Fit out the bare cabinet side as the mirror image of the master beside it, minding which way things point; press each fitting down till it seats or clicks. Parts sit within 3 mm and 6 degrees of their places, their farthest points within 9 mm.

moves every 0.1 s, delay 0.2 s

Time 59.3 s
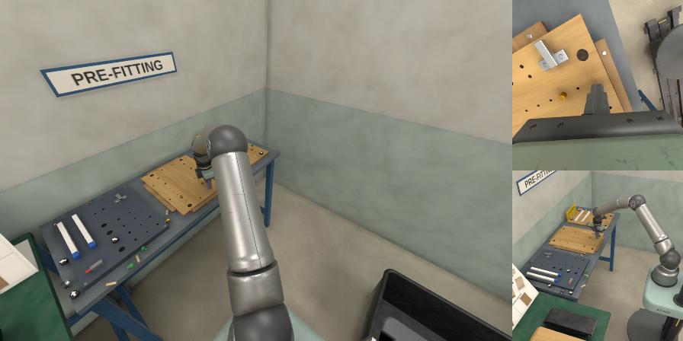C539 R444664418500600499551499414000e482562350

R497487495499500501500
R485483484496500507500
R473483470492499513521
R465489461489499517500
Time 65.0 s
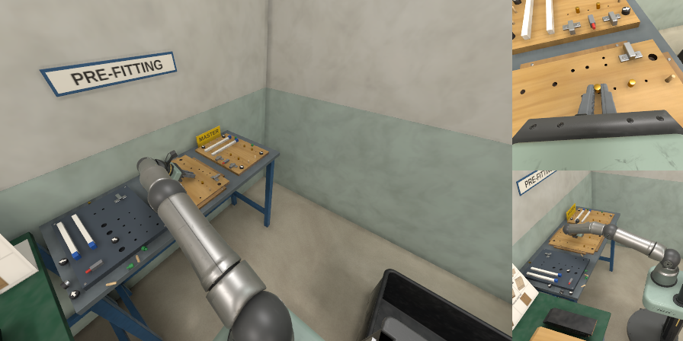C539 R419663441558565550566499424010e438599343

R500503500
R500503500
R500503500
R500503500
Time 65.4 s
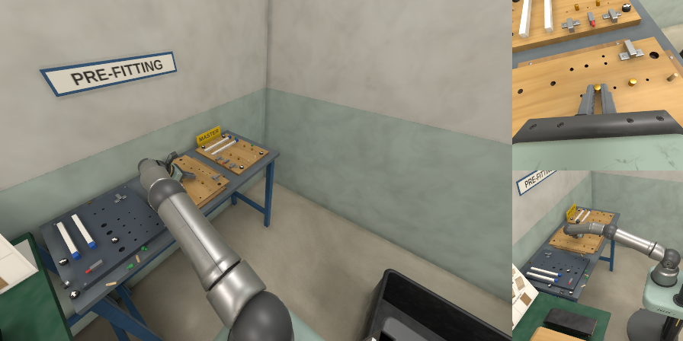C539 R419665441557565550566500424010e438599343

R500504499499500500500
hold
hold
hold
R500505499
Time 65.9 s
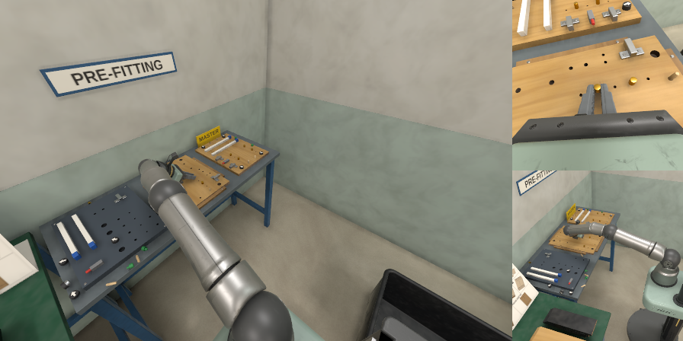C539 R419666441557565550566500425010e438600343

R500506499
R500507499
R501508499
hold
hold
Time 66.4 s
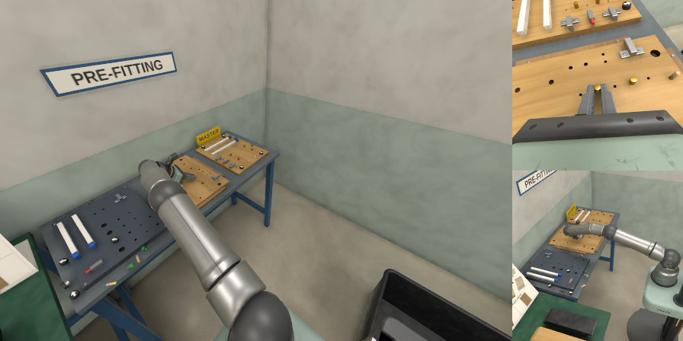C539 R419666441558565550566500424010e438600344

R500504500
R500502500
R500501500500500500500
R500500500500500500510
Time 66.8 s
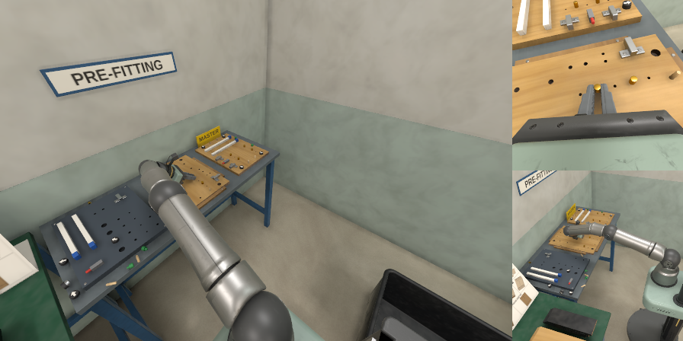C539 R419667441557565549566500424010e438601344

R500500500500500500508
hold
hold
hold
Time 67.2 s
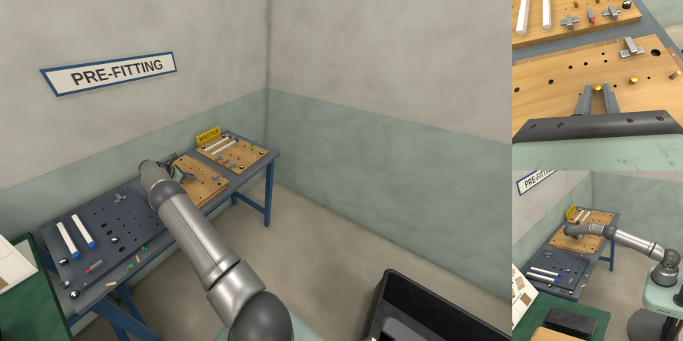C539 R419667441557565550566500424018e438600343

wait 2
R500492500
R500484501499500501482
R502483502494500507500
R504488503489500513500
R505496504486500516500
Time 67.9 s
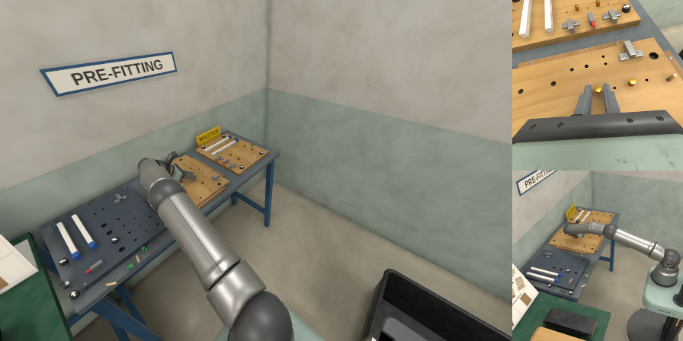C539 R419663441557566549566500424007e439598343

R503504503486500516500
R502506502491500510500
R501504501497500504500
R499505500
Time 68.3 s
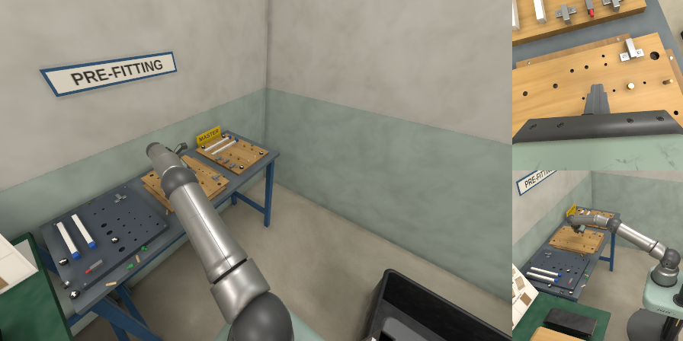C539 R421661442541584535565500424000e448592349

R500505500
R500506499499500500500
R501508499
R501511499499500500500
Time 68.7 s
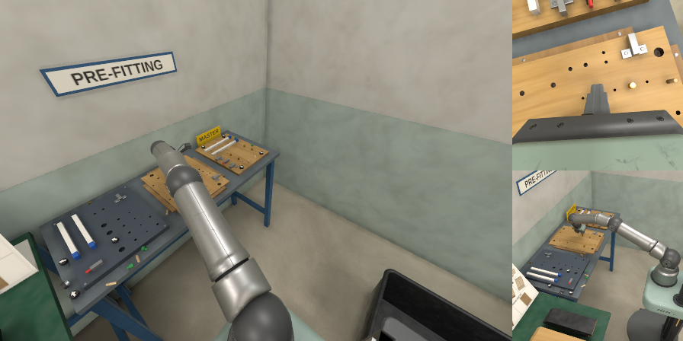C539 R421663442538587533565500424000e449593350

R501514499
R501515498498500500500
R501518498
R501519498
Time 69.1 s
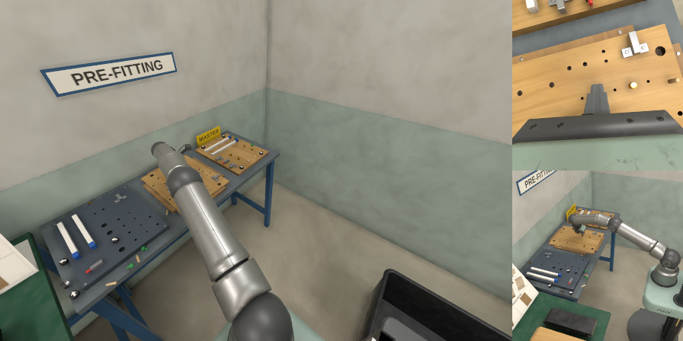C539 R421664443537587533566500424000e449594351

hold
hold
R501510498
R501502498
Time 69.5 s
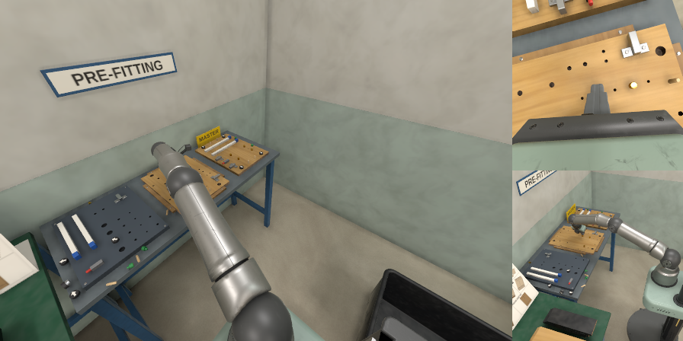C539 R421664443537587533566500424000e449594351

R500495495
R498490490499501499500
R492487476500503498500
R486490460500505497517
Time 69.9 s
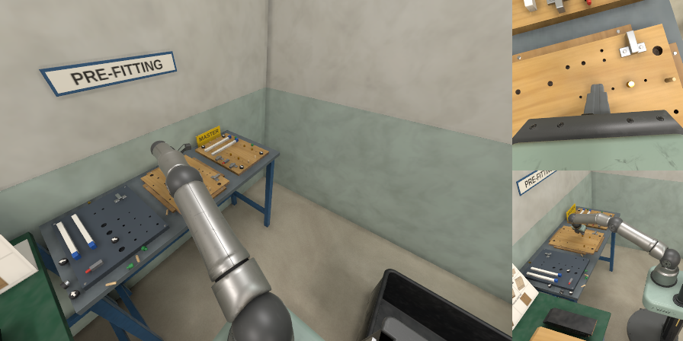C539 R421662440538587531565498424000e449591350

R482491449501506497500
R481495444502506496500
R481497442502506496500
R481499442501507496500
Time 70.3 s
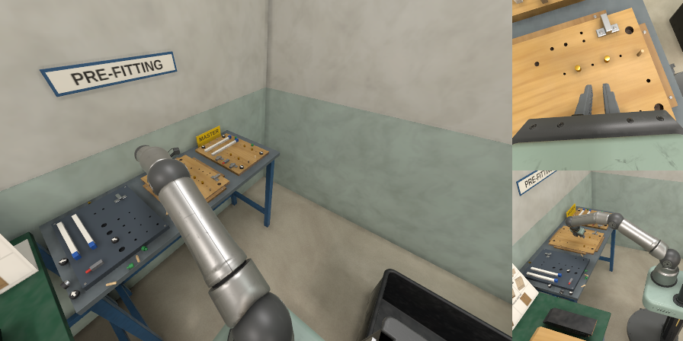C539 R415659423544585529560497420017e445581342

R481500443501507496500
R480500443502507495500
R481500443502506495500
R481501443501506496500
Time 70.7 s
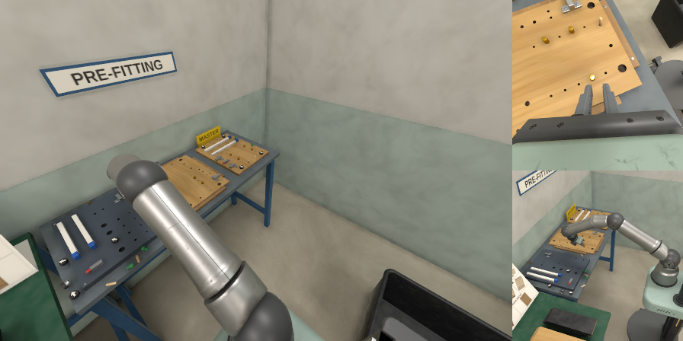C539 R406658397551581527551496414017e438572328

R481502443501507496500
R480502443502507496500
R480503442502506495500
R481503443502506495500
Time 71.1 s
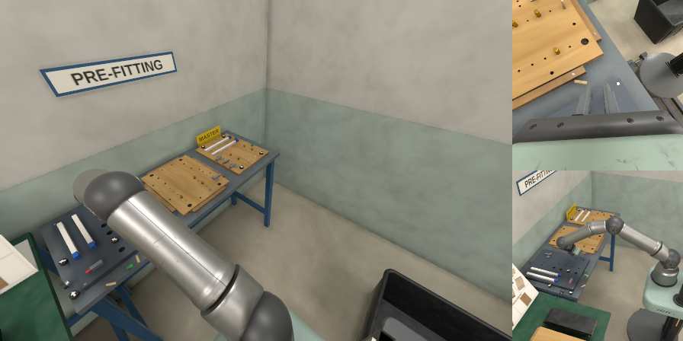C539 R396659369560576524541496409017e429570313

R481503443502506496500
R481503443503506496500
R481504443503506495500
R481506443502506495500
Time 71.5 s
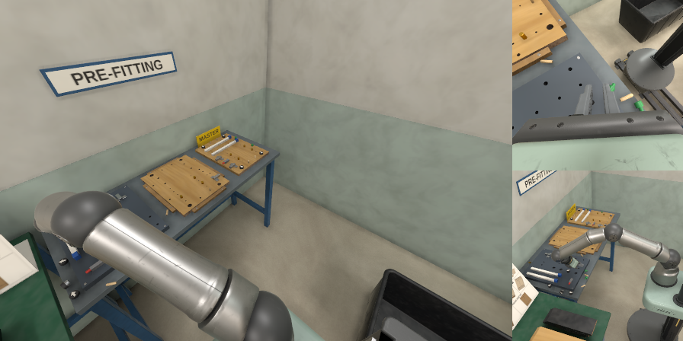C539 R388660344567571521533498406017e422574302

R482506446502505496500
R484507451502504496500
R488507464502504497500
R492507477501503498500
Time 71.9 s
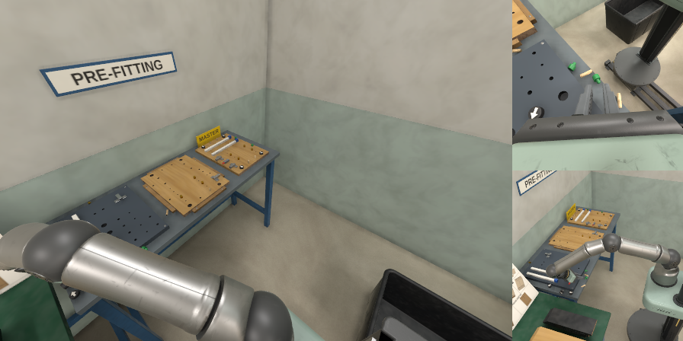C539 R380662320573566519526499403017e415582292

R496505488
R499504496
R500502500
hold
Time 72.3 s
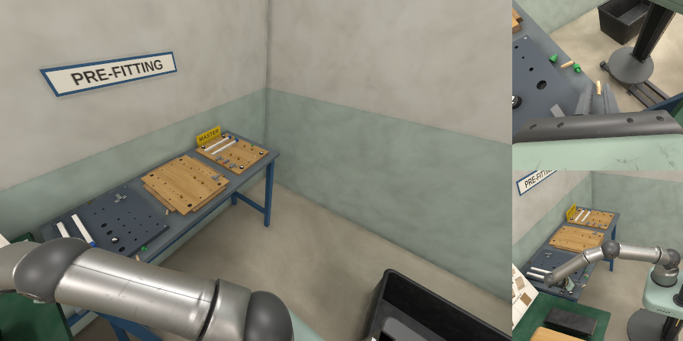C539 R378665313575564517523500403017e413586289

R500500500
hold
R500501500
R502504500
R503507501
R504509501
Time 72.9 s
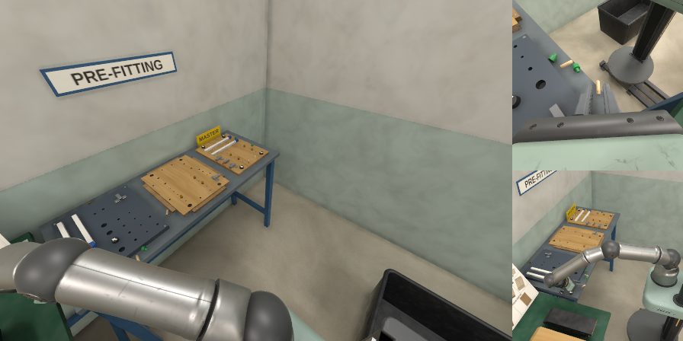C539 R378665313575564517523500403017e413586289

R504510501
R503508501
R502506501
R502503500
